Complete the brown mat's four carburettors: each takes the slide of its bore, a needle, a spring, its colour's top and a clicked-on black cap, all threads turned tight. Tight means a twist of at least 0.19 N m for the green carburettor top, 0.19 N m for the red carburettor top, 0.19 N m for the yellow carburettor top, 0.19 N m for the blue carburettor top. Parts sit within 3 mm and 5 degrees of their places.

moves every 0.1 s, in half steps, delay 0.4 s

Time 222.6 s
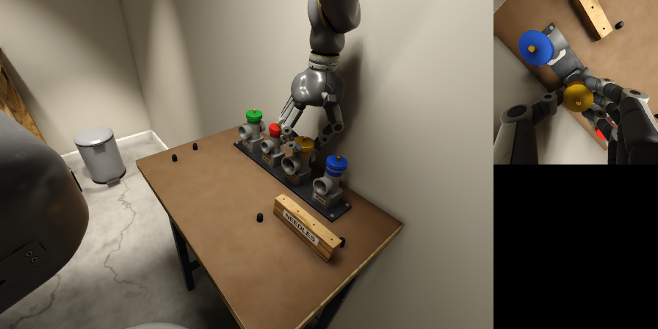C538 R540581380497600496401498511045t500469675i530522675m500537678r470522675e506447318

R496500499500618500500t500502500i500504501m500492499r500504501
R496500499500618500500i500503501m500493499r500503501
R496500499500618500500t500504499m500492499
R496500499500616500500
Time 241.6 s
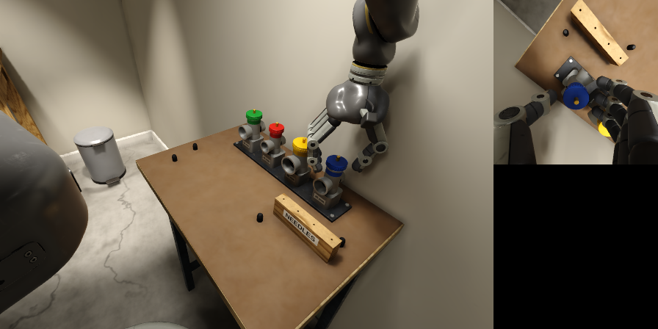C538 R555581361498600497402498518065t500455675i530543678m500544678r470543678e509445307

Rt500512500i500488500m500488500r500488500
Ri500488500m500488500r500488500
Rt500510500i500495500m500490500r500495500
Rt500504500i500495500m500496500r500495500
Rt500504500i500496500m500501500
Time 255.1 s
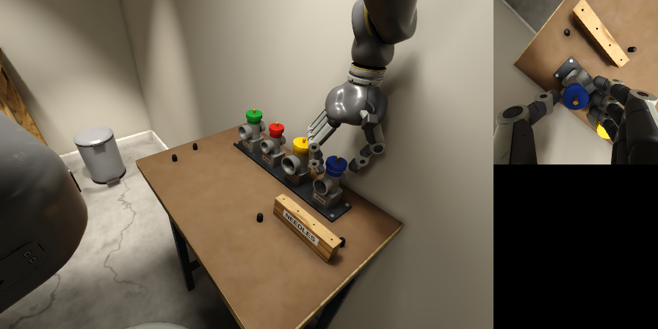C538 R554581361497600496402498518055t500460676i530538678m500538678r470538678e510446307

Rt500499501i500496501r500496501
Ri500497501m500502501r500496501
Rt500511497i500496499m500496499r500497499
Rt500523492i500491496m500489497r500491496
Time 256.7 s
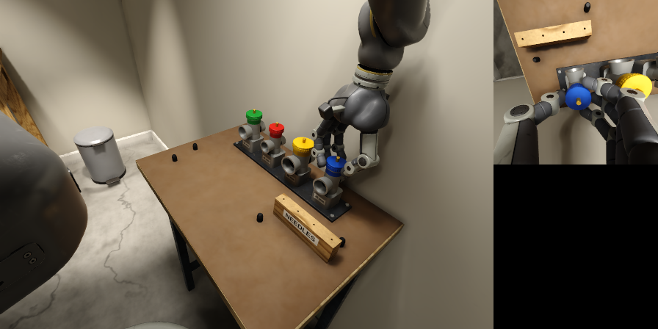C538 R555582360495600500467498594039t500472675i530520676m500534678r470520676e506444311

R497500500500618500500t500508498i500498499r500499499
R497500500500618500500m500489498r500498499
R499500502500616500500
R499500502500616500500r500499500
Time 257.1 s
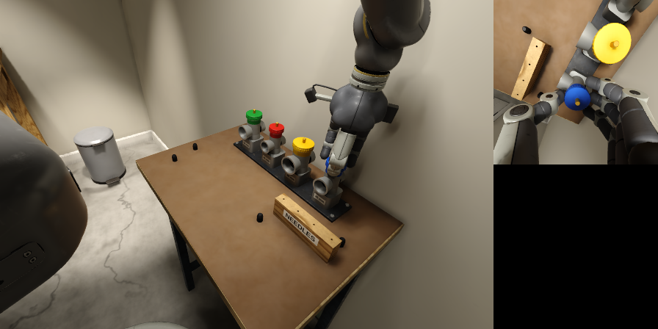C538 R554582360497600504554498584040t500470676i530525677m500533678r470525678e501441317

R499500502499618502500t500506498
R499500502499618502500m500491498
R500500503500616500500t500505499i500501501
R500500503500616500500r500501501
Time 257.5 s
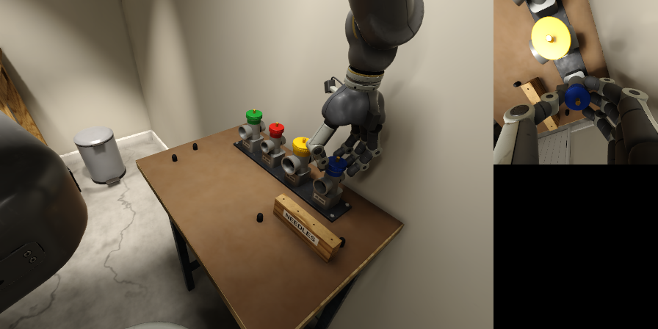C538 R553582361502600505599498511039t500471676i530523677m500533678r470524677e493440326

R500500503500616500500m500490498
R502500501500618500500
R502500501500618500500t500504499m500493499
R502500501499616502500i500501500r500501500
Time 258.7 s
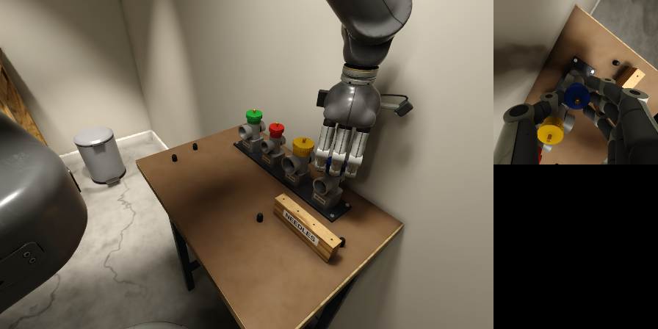C538 R554582361503600496461498408040t500470676i530525678m500533679r470526678e474453354

R498500496500420500500t500497500i500504500m500503500r500504500
R498500496502392501500t500496500i500506500m500504500r500506500
R501498496502384501500t500492500i500511500m500507500r500511500
R501498498500382500500m500504500
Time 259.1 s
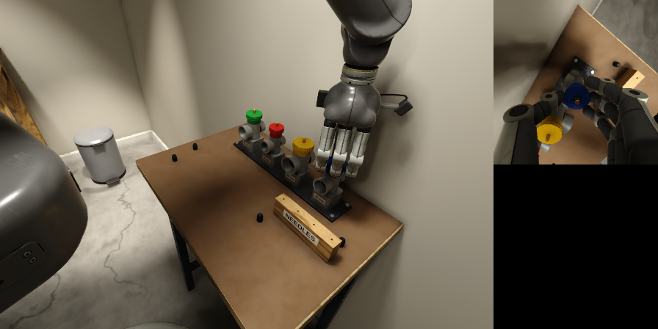C538 R554582361503600497467498406042t500469676i530525677m500534679r470525678e474453353

R498500499500384500500i500507500m500501499
R498500499500384500500
R501500498500384500500
R501498498500384500500r500501500
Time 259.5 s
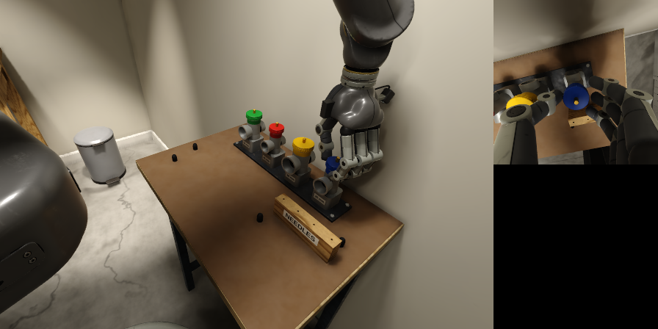C538 R554582361504600500546498411052t500463676i530533678m500539679r470533678e480446344

R501498498502384501500
R501498498502386501500
R501500498500386500500
R500502500500384500500
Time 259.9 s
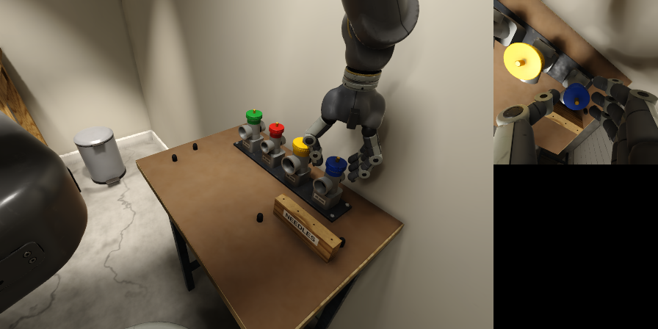C538 R554582361503600503600498491055t500460676i530537678m500538678r470538678e490441331

R500500500500384500500
R503500500500384500500
R502500501500384500500
R502500501499386502500
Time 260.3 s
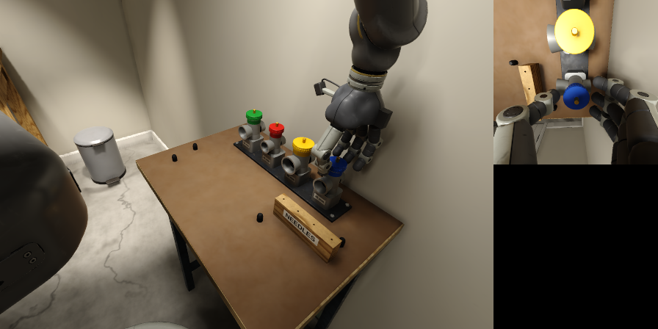C538 R554582360499600504578498563055t500460676i530537678m500538678r470538678e496440323

R500500500500386500500
R500500500500384500500
R500500500500384500500
R500500503500384500500
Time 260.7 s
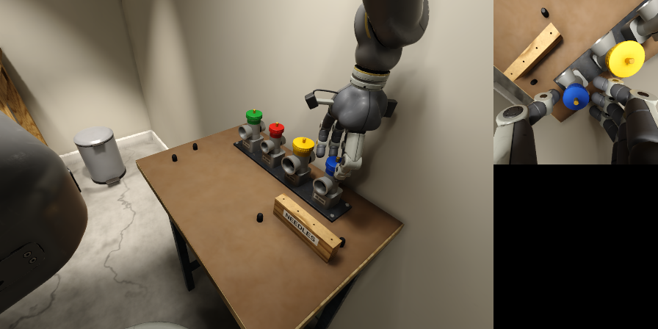C538 R554582361496600502500498600055t500460676i530537678m500539678r470538678e503442315

R499502502500384500500
R500500500500416500500
R500500500500464500500
R499500502500492500500
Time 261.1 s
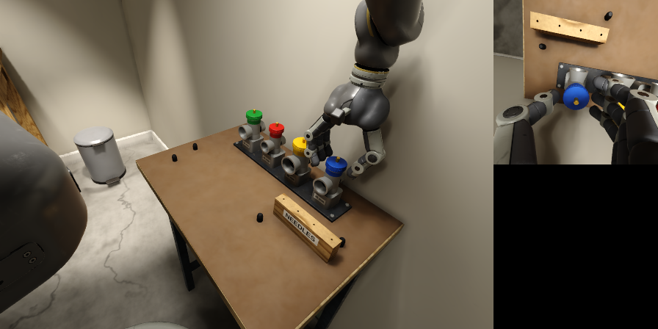C538 R554582361496600498422498563055t500460676i530537678m500539678r470538678e508444310

hold
Rt500501499
Rt500510499i500492500m500491500r500491500
Rt500512500i500489500m500488500r500489500
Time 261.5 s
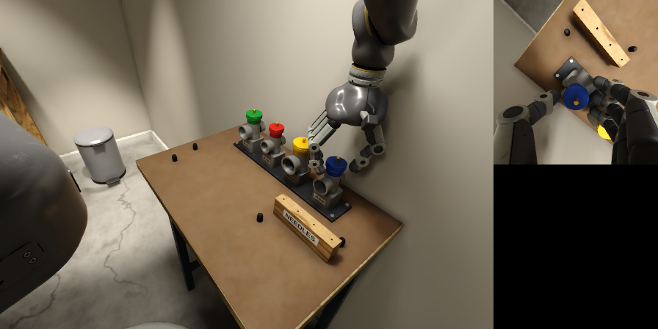C538 R554582361497600496402498518055t500460676i530537678m500539678r470538678e510446307

Rt500511500i500489500m500488500r500489500
Rt500499500i500489500m500488500r500489500
Rt500506498i500500499m500497499r500499500
Rt500518494i500497498m500491497r500496498
Rt500530489i500493497m500487495r500492496
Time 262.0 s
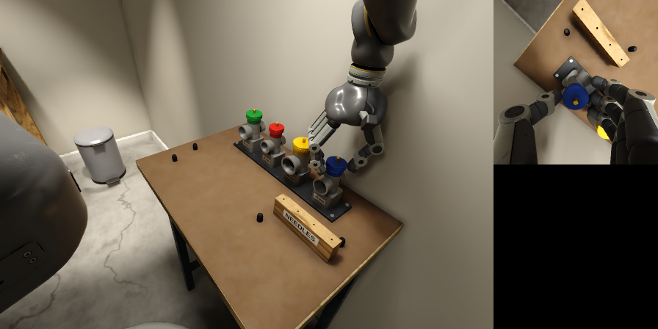C538 R554582361497600496402498518043t500466676i530532678m500532678r470532678e510446307

R500500500t500530488i500490497m500484495r500490496
R497498500500532500500t500529489i500490497m500479494r500490497
R494498501500580500500m500475494
R493498500500608500500i500496499m500474493
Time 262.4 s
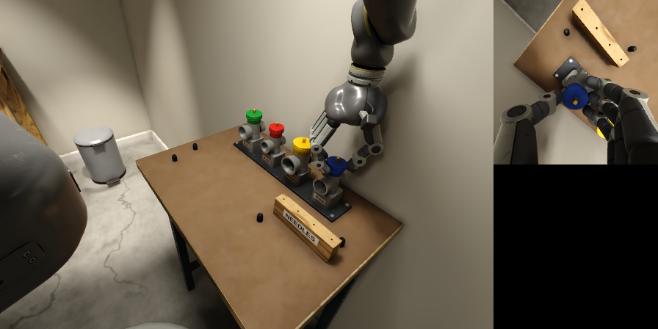C538 R554582361497600496402498518040t500467676i530525677m500531679r470525677e510446307

R493498500498618499500i500497500m500473493r500498500
R494498501498620499500m500472492
R494498501500620500500
R493498502500618500500
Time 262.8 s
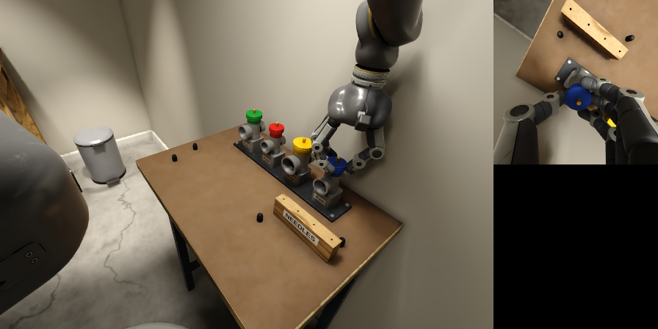C538 R555582360496600498416498554038t500473674i530515674m500535679r470514673e509445309

R495498504498618499500
R495498504498620499500
R496498505498618499500
R498498506499618502500
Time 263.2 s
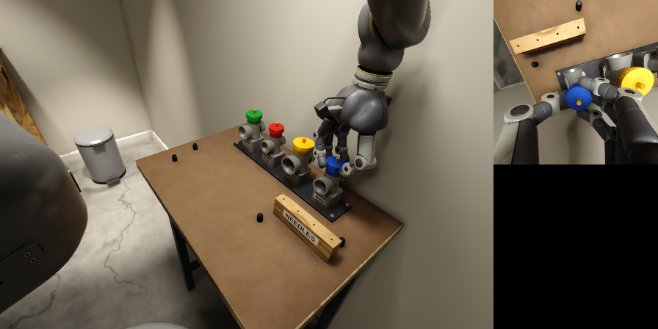C538 R555582359495600501478498598038t500473675i530514674m500535679r470514674e506443312

R498498506499620502500
R499498504500620500500
R501498506500618500500
R502498504499618502500
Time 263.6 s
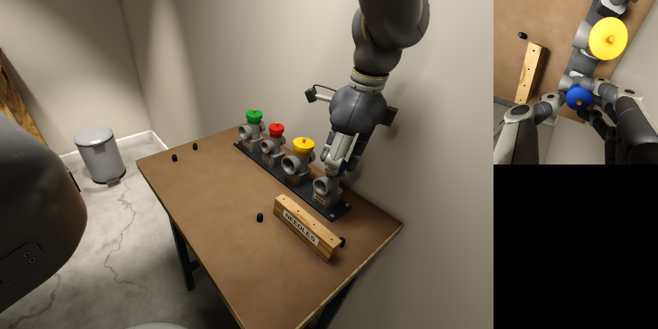C538 R554582360498600504562498578038t500473675i530514674m500535679r470513674e499440319

R502498504499618502500
R503498502499618502500
R504498501499618502500
R504500501500618500500
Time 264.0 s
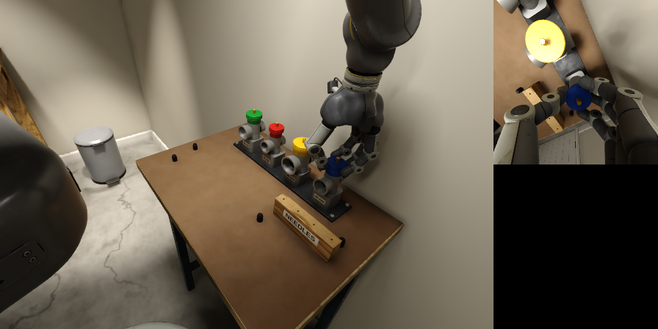C538 R553582361502600505600498500038t500473675i530514674m500535679r470513674e492440328

R503500500500616500500
R504498498502616501500
R504498495502618501500t500526490i500499500m500469491r500497499
R501498496502600501500
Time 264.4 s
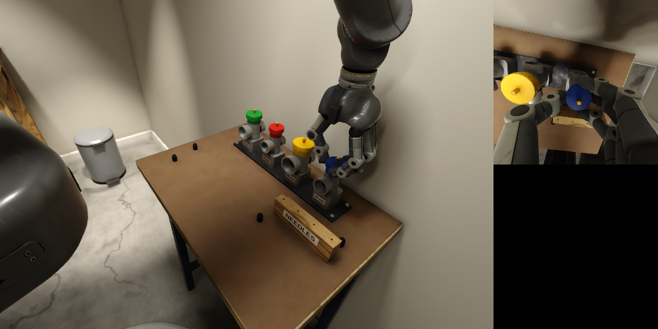C538 R554582362505600500553498415038t500473675i530513674m500535679r470513674e481445344

R499498494500568500500t500526490i500503502r500495499
R496498495500544500500i500505502m500467490
R496498495500530500500
R495498494502518501500
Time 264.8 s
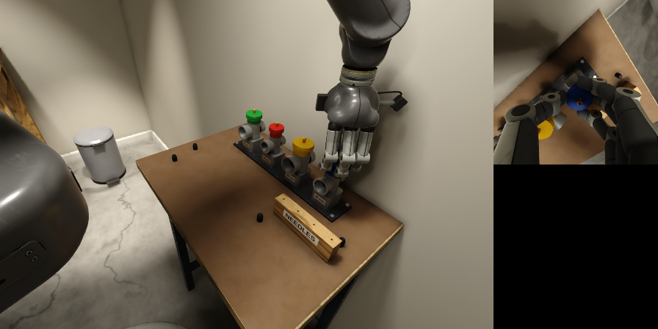C538 R555582362504600497479498402037t500475674i530509673m500535679r470514674e476451352

hold
hold
R495498494500504500500t500518494i500505502m500477494r500497499
R495496494t500505499i500501501m500493499r500499500
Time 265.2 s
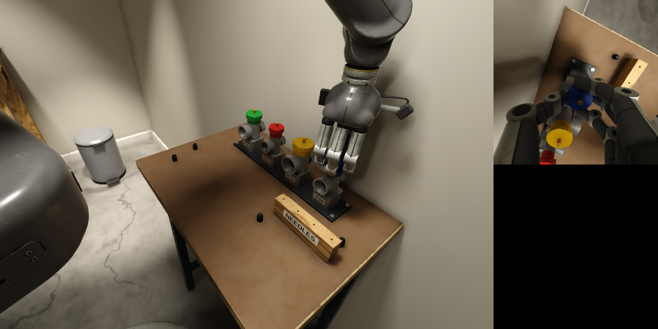C538 R555582362503600496445498417037t500475675i530508673m500536679r470513675e473455356

R495494494t500499500i500501500m500501500r500501500
R494488495t500498500i500503500m500502500r500502500
R495472496t500498499i500505500m500504500r500504500
R495452496500500500500t500497499i500508501m500504500r500506500
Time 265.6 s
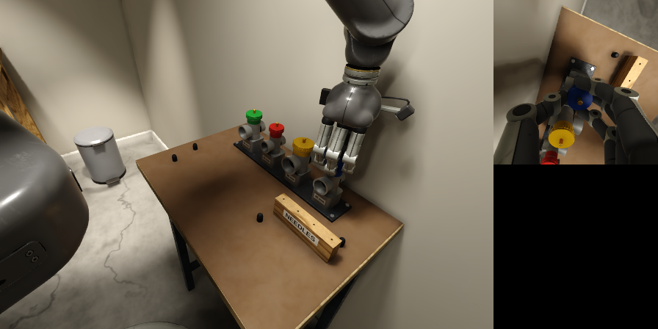C538 R555582362503600496443498418037t500475675i530507672m500536679r470513675e473456356

R496444495500494500500t500488500i500524504m500510499r500520502
R498448489499486502500i500524505m500506499
R501472458500464503500t500491501i500521504m500501499r500516502
R502500428500442503500i500511502m500495499
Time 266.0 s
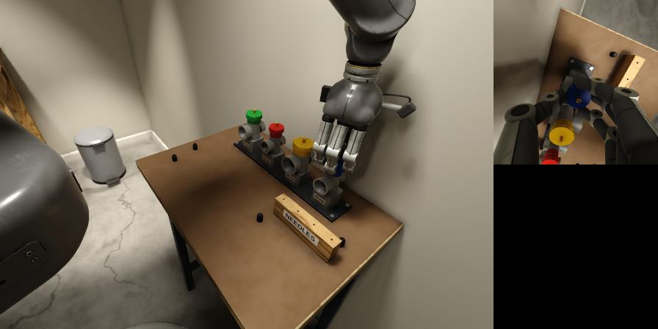C538 R555579362503600496442498419043t500471676i530509672m500538680r470516675e472454355

R502522418502430501500t500498500i500506501m500494499r500504501
R500536424502426501500
R500544434500424503500m500497500
R500550440499424502500
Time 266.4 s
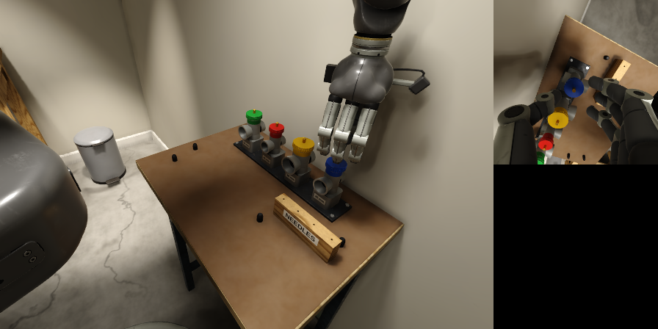C538 R554569358503600497454498411060t500462676i530532677m500545679r470534677e471446350

R501556448499424502500
R499564454499424502500
R501574466499426502500
R499578474499432502500
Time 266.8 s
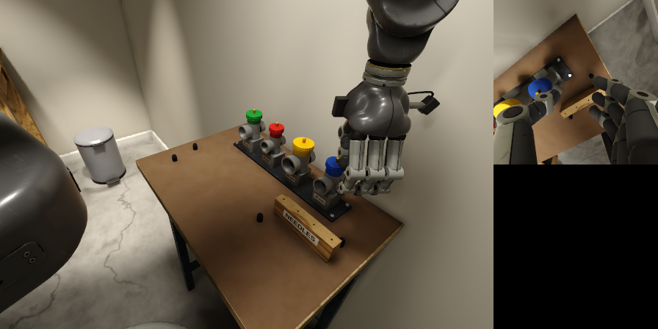C538 R555576341502600499508499400056t500460676i530538678m500539678r470538678e481440338

R500570487499448502500
R499554494500466500500
R500530497501482498500
hold
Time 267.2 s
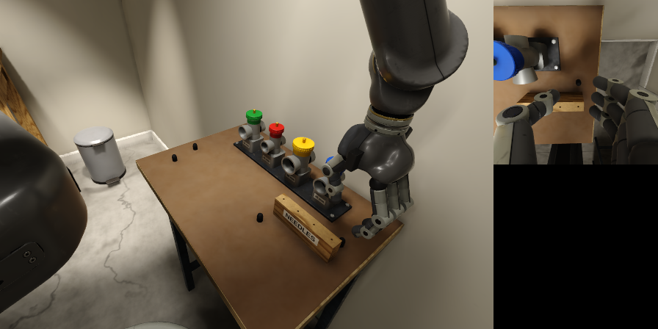C538 R555591331501600499561498421055t500460676i530538678m500538678r470538678e494443330

hold
hold
R500514500t500504500i500496500m500496500r500496500
R501526498t500512500i500488500m500488500r500488500
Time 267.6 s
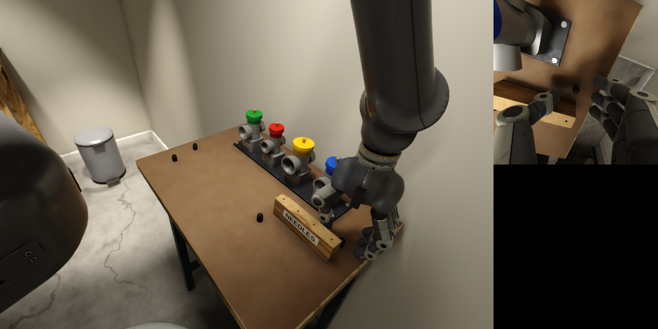C538 R555603329501600499581499442055t500460676i530538678m500538678r470538678e502450327

R501530498m500488500r500488500
R501524498t500508500i500494500m500494500r500494500
R498514499t500508498i500496499m500496499r500496499
R500504500500500500500t500503500i500497500m500497500r500497500
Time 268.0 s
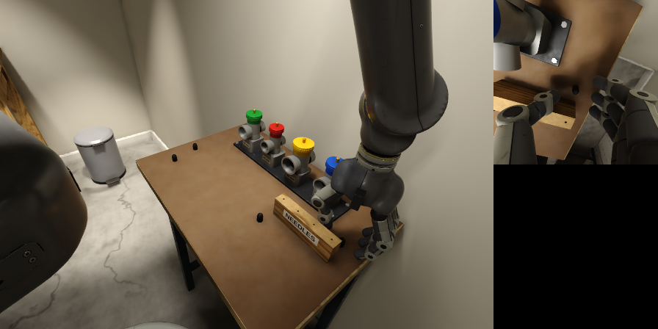C538 R555605329501600499581499442052t500461676i530536678m500536678r470536678e504452327

Rt500507498i500496499m500496499r500496499
Rt500517495i500491498m500491498r500491498
Rt500504500i500495500m500495500r500495500
Rt500508502i500490501m500490501r500490501
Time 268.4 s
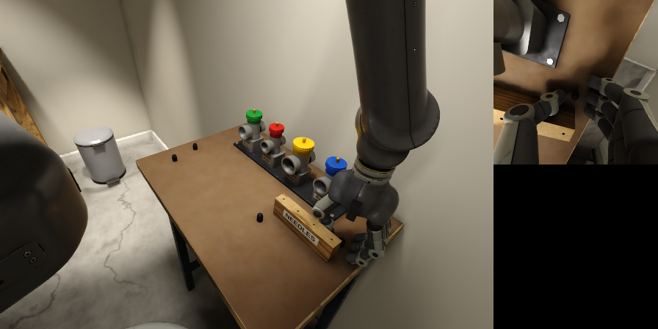C538 R555609329501600499581499442031t500472675i530527678m500527678r470527678e506454327

Rt500497502i500501501m500501501r500501501
Rt500501500i500499500m500499500r500499500
Rt500498501i500496500r500496500
Rt500502500i500497500m500497500r500497500
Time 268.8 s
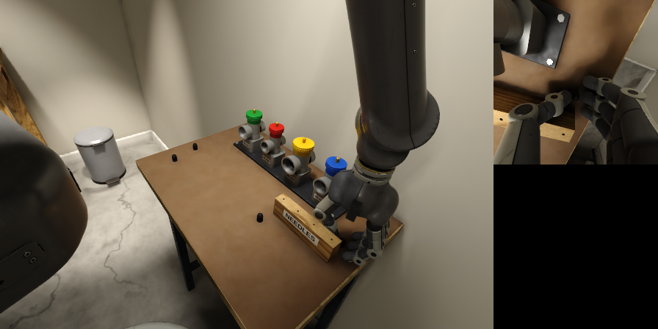C538 R555609329501600499581499442015t500482673i530520677m500520677r470520677e506454327

Rt500504500i500497500m500496500r500497500
Rt500504500i500497500r500498500
Rt500499500i500499500m500500499r500499500
Rt500502499i500499500m500498499r500499500
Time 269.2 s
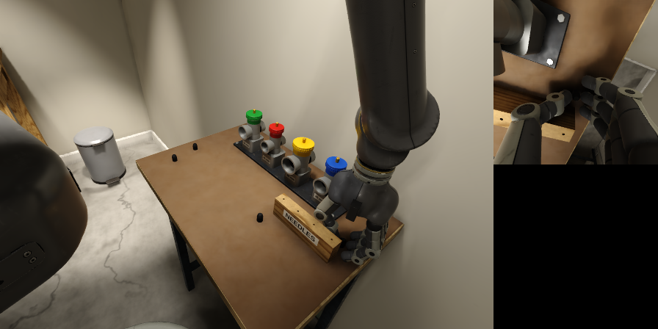C538 R555609329501600499581499442014t500481675i530518678m500519678r470518678e506454327

R502496501i500499499r500499499
R502474501500494500500t500504498r500498499
R500446503500482500500t500504499
R498416509498464499500t500503499m500497499
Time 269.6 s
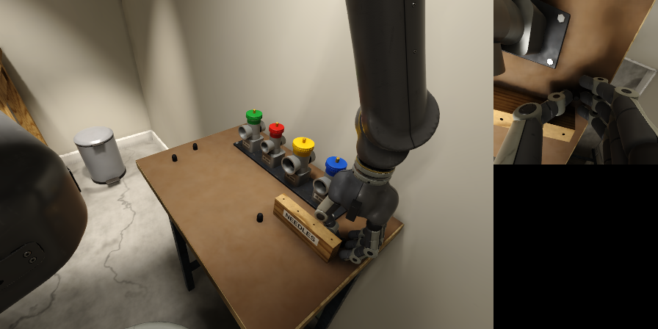C538 R555609329501600499581499442012t500482676i530514678m500517678r470514678e505454327

R498398516498446499500
R497394530498434499500m500496499
R499402544500428497500
R499416564500426497500
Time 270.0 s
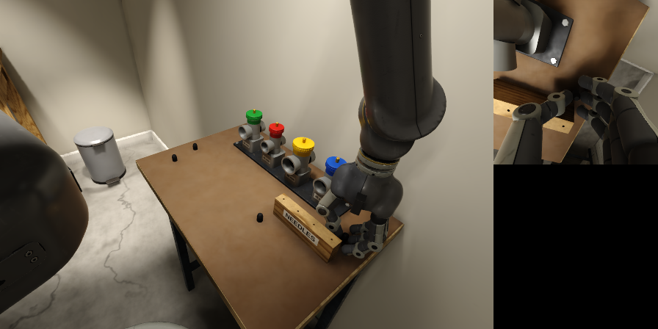C538 R555603329501600499585499447012t500483675i530513677m500518678r470513677e503450326

R497430580498426499500
R497446593498430499500
R499462594500438497500
R498494572501456498500
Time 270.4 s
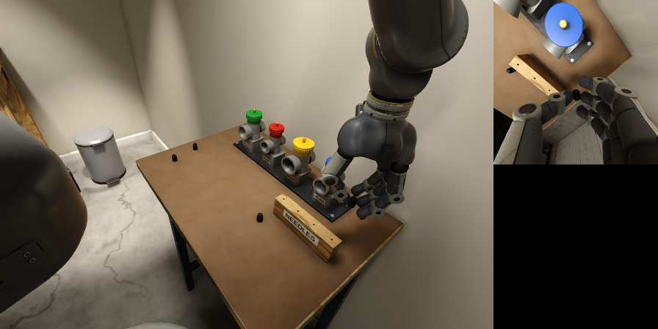C538 R555581336504600500600496491011t500483675i530513677m500518678r470513677e492435320

R499520544503474500500
R501520518
R500506503500498500500
hold
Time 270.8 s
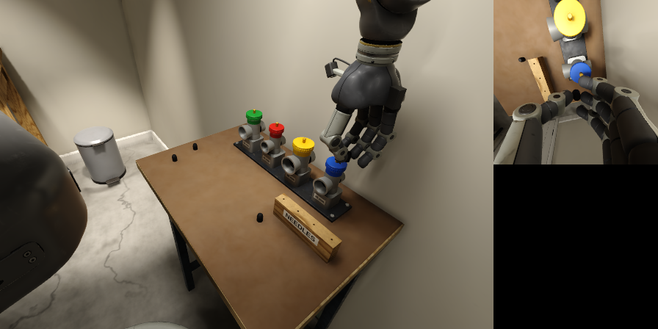C538 R554569355506600502590494543011t500483675i530513677m500518678r470513677e487431320

hold
R498510499504500498500
R498518496506500495500
R498522496
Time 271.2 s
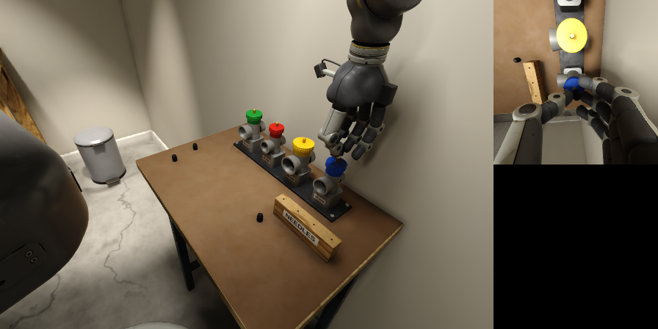C538 R554571360505600503584494553011t500483675i530513677m500518678r470513677e489434322

R500520497
R500514500
hold
hold
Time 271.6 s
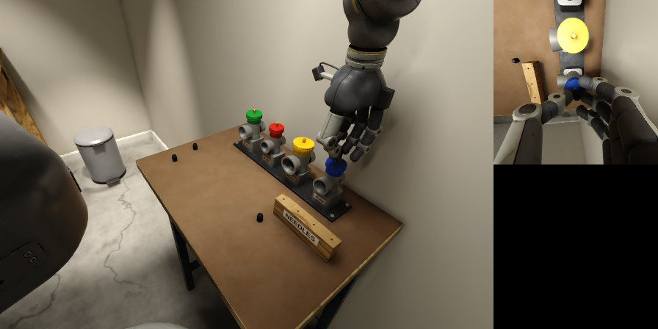C538 R554573360507600505584491553011t500483675i530513677m500518678r470513677e490434322

R500496500t500501500m500497499
R500496500m500499500
R500496500t500499500i500501500m500501500r500501500
R500492500500498500500t500498500i500503500m500502500r500503500
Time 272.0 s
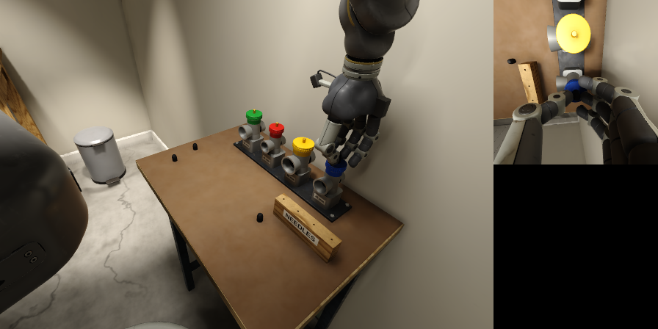C538 R554576360508600506584491553011t500483675i530513677m500518678r470513677e491435322

R498474499500490500500t500496500i500504500m500504500r500504500
R495452496499480502500t500495500i500505500m500505500r500505500
R479436491499462502500t500494500i500508501r500508501
R460432487498444503500t500495501i500507501r500507501
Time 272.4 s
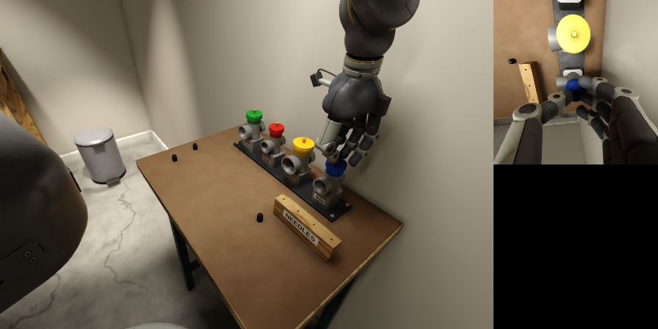C538 R554576360508600506584490553012t500483675i530513677m500519678r470513677e491434322

R443452479496434502500t500496501r500506501
R431478475496432502500
R427502474495432504500t500498500i500502500
R427514474495430504500
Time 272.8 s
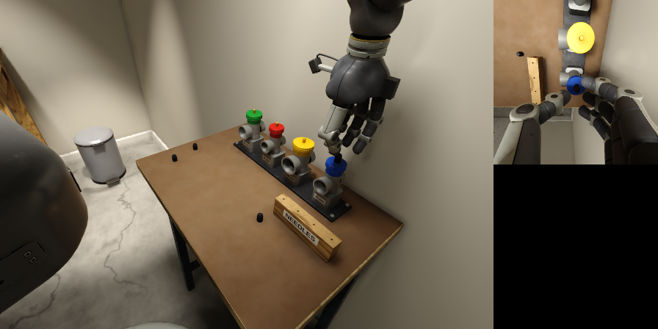C538 R552567359506600507574491566021t500478675i530518677m500523678r470518677e487429317

R428526476494430501500
R430536477496432499500
R433556476496432499500
R439572478496434499500
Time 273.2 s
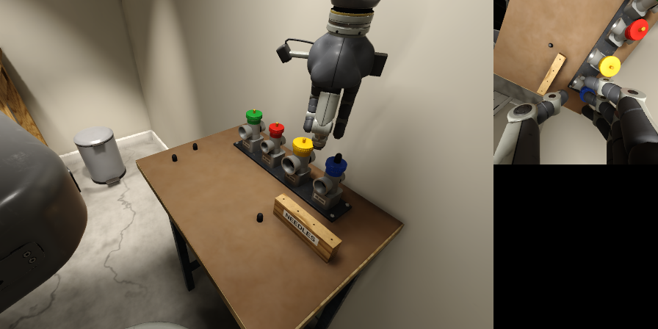C538 R538560354502600506532494595026t500475676i530523678m500524678r470523678e481421308

R449590481497452500500
R460602487499474502500
R472604491499488502500
R484598495
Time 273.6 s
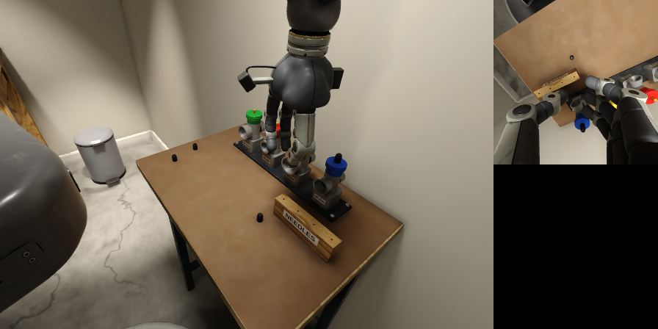C538 R520571348500600502473498596027t500474676i530524678m500524678r470524678e482421306

R492578497
R497552498
R500524500
R500508500
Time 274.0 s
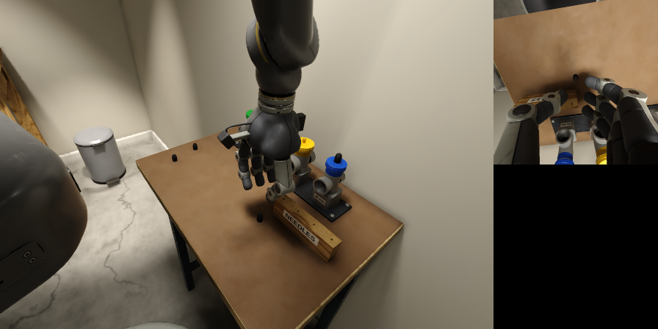C538 R513593345499600501455499589027t500474676i530524678m500524678r470524678e493433317

R500500500
hold
R500500500
R500512500
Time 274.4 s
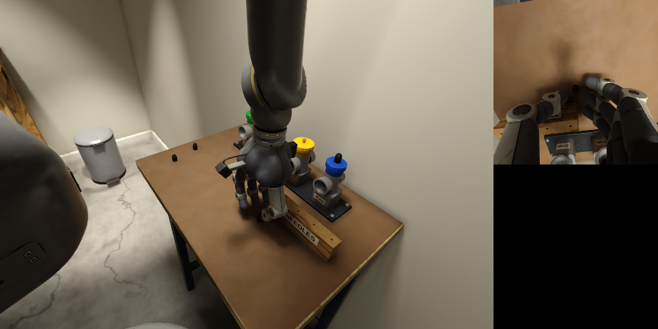C538 R512603345499600501456499590027t500474676i530524678m500524678r470524678e496439322

R500524500
R500528500
R500526500
R501516498
hold
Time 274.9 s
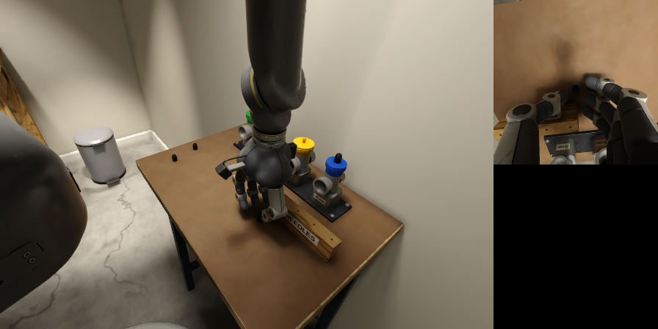C538 R512604345499600501456499590027t500474676i530524678m500524678r470524678e496440322

hold
hold
Rt500504500i500497500m500495499r500496500
Rt500511500i500489500m500489499r500489500
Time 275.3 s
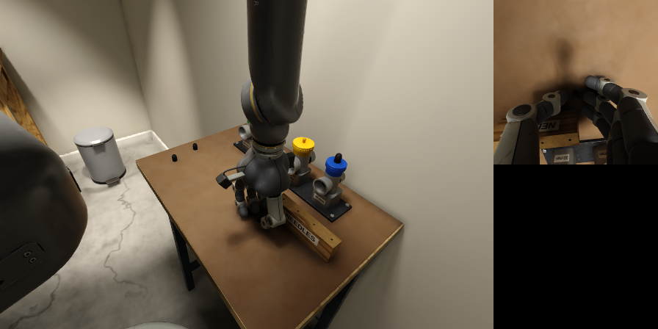C538 R512609345499600501456499590027t500474676i530524678m500524678r470524678e498444325

Rt500503499i500499500m500498499r500499499
Rt500502500i500498500m500498500r500498500
Rt500505500i500495500m500496500r500496500
Rt500504500i500496500m500496500r500496500
Rt500504500i500495500m500496500r500495500
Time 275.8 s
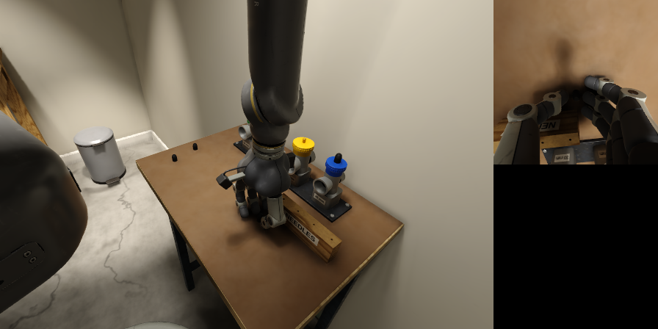C538 R512609345499600501456499590016t500479676i530519678m500518678r470518678e498444325

Rt500501500i500501500m500499500r500500499
Rt500503498i500500499m500498499r500499499
Rt500504498i500500499
R500496500t500505498i500498499m500496499r500498500
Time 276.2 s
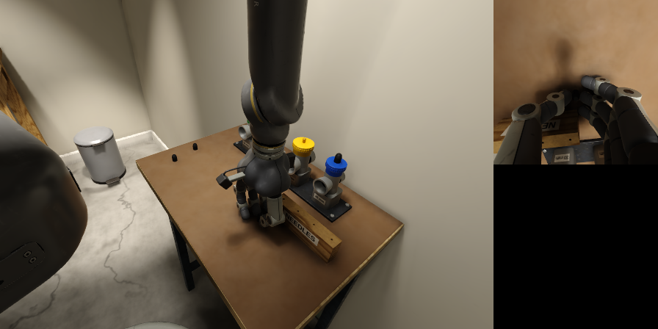C538 R512609345499600501456499590012t500482676i530516678m500517678r470515678e498444325

R500474500i500498500
R500448503t500503499
R502418504m500495498
R505396506502500501500
